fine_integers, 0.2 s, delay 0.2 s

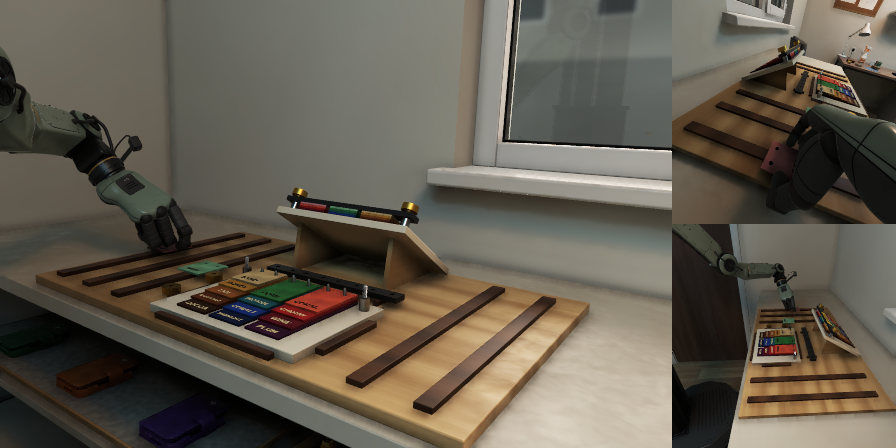R 693 77 23, 36 -12 -93, -33 -94 0, 28, tips 21 23 131, 22 89 131, 8 52 81, -14 49 72. Camera -167 -533 277, 93 31 -20, 32 -95 3
69274,7710,2277,29810,-5102,5837,2842,2141,2323,13083,2180,8910,13086,800,5241,8103,-1384,4927,7245

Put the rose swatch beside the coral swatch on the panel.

68794,6856,5392,29806,-5106,5844,1342,2211,2532,13019,2174,8751,13064,800,5291,7856,-1385,5052,6900
